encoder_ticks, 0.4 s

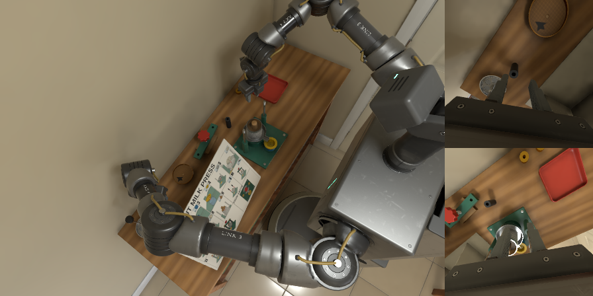R joints 109 21 -120 101 -65 9 6, 543 -188 1055, 7 -2 -100, -31 -95 0, 34. L joints 96 26 -127 60 -62 21 -116, 640 355 969, -1 -1 -100, -89 -45 1, 42. Torso joints 840. Base. Camera 191 359 1993, 32 -28 -91, -82 -56 -11
3290,2291,683,3201,1310,2152,2119,34,3137,2348,606,2735,1345,2289,734,42,840,0,0,2048

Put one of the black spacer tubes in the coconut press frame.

3288,2340,647,3087,1309,2237,1961,34,3088,2341,629,2663,1343,2281,681,42,840,0,0,2048
